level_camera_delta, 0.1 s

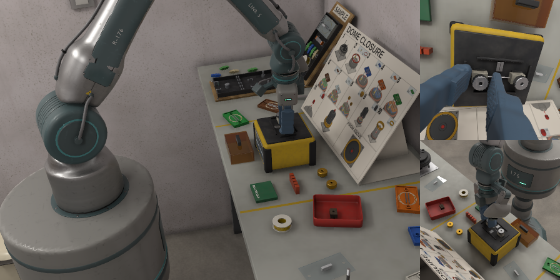R 130 687 1148, 0 98 20, 3 -20 98, 27. Camera 806, -6 53 84, 99 10 0

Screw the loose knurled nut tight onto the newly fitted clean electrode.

R494500499501436500500
